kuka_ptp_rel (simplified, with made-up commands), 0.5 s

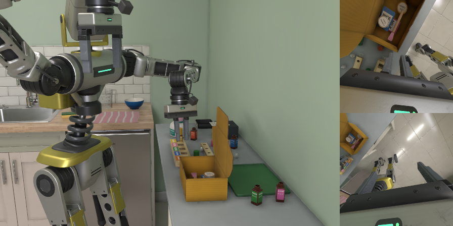R joints -5 130 40 111 -41 100 -139, 302 -267 1276, 0 0 -100, 0 -100 0, 110. L joints 76 50 -83 131 74 -84 34, 343 129 979, 12 -13 -98, -73 -68 0, 20. Torso joints 469. Base. Camera 801 -952 1366, -41 88 -25, 91 42 0

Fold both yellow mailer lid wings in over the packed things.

R: PTP_REL {A1 -0.04, A2 0.02, A3 0.01, A4 0.03, A5 0.02, A6 -0.08, A7 0.03}
L: PTP_REL {A1 0.03, A2 -0.10, A3 -0.01, A4 -0.01, A5 -0.01, A6 -0.06, A7 0.08}
SET_base({forward -15.3, left -1.7, turn_left 14.72})
